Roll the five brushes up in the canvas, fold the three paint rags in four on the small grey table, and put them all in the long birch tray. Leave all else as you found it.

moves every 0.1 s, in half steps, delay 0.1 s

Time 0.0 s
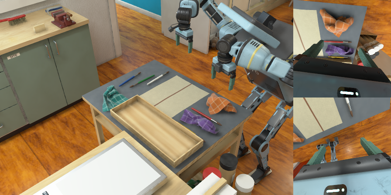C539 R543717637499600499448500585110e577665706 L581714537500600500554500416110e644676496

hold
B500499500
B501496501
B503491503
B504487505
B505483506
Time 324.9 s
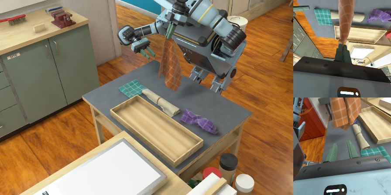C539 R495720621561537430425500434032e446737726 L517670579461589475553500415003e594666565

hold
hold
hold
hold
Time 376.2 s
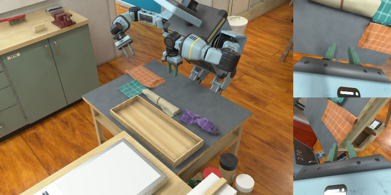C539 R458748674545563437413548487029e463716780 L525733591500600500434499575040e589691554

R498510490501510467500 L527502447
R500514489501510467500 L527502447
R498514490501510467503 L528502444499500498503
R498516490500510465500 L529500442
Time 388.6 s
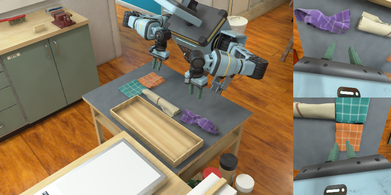C539 R499737614476596489417486554024e463685680 L551735541501600500434500575043e623701550

hold
R500500500499500498500
R500498500497496499500 L499506498
R498498501493490499500 L500512496
R497498499488488498500 L501518493
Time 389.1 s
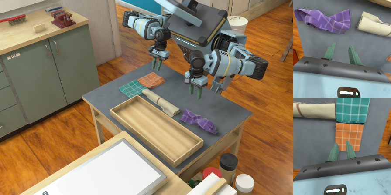C539 R499737614477596487416487553024e462686682 L550736541501600500434500575043e623701550

R497496499488486497500 L503522492
R500494500486482497500e482502530 L502524490
R497494499483480496503 L502528488
R497494499481480497500 L502528488
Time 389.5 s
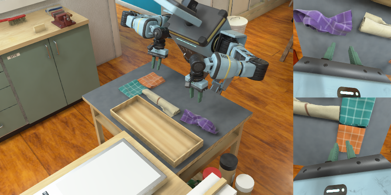C539 R499736614481595476411493545024e459686686 L551740539501600500434500575043e624703550

R497492499481478495500 L502528488499500503497
R498492501481476495500 L502530488
R498492501479476496500 L502530490500500500500
R498492501477474497500 L500528491
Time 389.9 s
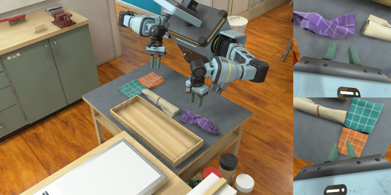C539 R498735614489591460404501529027e454690694 L551746537500600500434500575040e626706549

R498490501476472495500 L500526491
R498490501476472495500 L499524494
R500490500476472495500 L498520494e503498501
R501488502476472495500 L498520494
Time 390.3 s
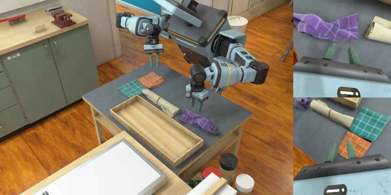C539 R498733614501583444401508509027e448697704 L551752535500600500434500575040e626708549

R499488503474470496500 L498518496
R499490503474470496500e487536551 L498518496
R499488503475472493500e490534548 L498516496
R502488504475472493500e493534544 L498514496
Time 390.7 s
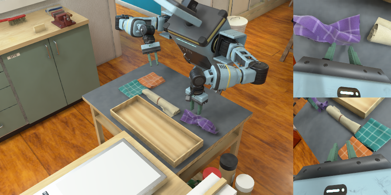C539 R498730614518571432402510485027e444705714 L551756534500600500434500575040e626708549

R500488504476472495500e495534539 L499510498
R500488504477474497500e497538532 L497510499
R500490504479476496503e499536527 L499512498
R500488504479476496500e500536524 L499508498
